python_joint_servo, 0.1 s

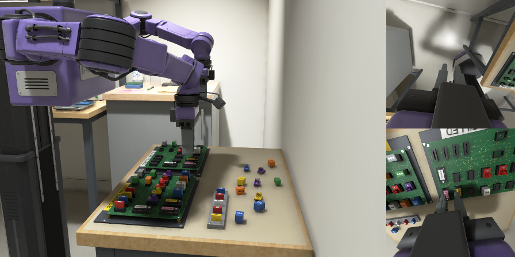R joints 89 35 76 114 -69 -92 -73, 413 -72 64, 0 1 -100, 0 100 1, 20. L joints 164 75 7 123 71 88 -171, 402 364 127, 1 0 -100, 0 -100 0, 19. Torso joints 743. Base. Camera 560 -996 357, -14 96 -24, 99 14 -1
right.servo_j([1.559, 0.611, 1.333, 1.985, -1.205, -1.606, -1.277])
right.gripper.move(0.020)
left.servo_j([2.855, 1.313, 0.121, 2.146, 1.237, 1.534, -2.982])
left.gripper.move(0.019)
torso.move(0.743)
base.move(0.000, 0.000, 0.000)

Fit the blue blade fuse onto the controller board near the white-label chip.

right.servo_j([1.544, 0.772, 1.348, 1.920, -1.196, -1.612, -1.503])
left.servo_j([2.846, 1.312, 0.124, 2.146, 1.234, 1.527, -2.978])
torso.move(0.745)
